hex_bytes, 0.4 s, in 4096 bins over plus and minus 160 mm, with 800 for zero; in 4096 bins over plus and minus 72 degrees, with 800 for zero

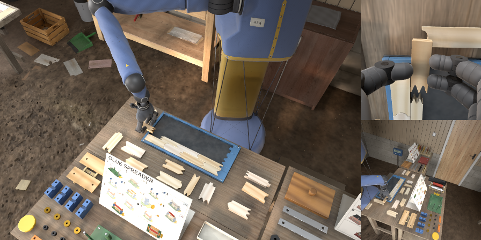R -193 1269 869, 0 100 0, 52 0 85, 20, tips 0 -22 159, 15 20 160, -15 20 161. Base. Camera 1326, -1 81 58, 100 1 0

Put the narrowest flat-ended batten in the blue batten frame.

6007EC8537FF7FC7DFF83800800800800800800800800800800800800
